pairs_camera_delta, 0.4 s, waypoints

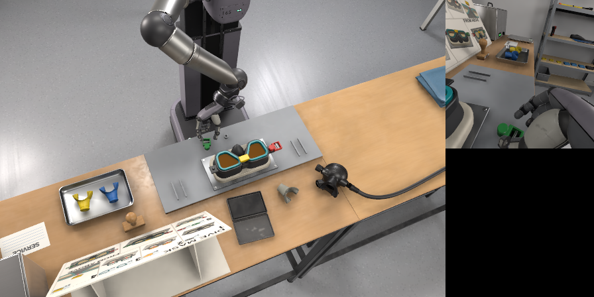R -46 -36 1297, 4 92 39, -99 9 -10, 18, tips 13 18 104, 12 61 105, 5 36 62, -8 34 55. Base. Camera 1163, 5 -49 -87

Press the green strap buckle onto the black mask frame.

position x=-1 y=+1 z=+2 rotation rx=+0.0 ry=+0.5 rz=+1.0 grip=-1 thumb thumb_x=+0 thumb_y=+0 thumb_z=+0 index index_x=+0 index_y=-1 index_z=+0 middle middle_x=+0 middle_y=+0 middle_z=+0 ring ring_x=+0 ring_y=+0 ring_z=+0 | base forward=+0 left=+0 turn_left=+0.0
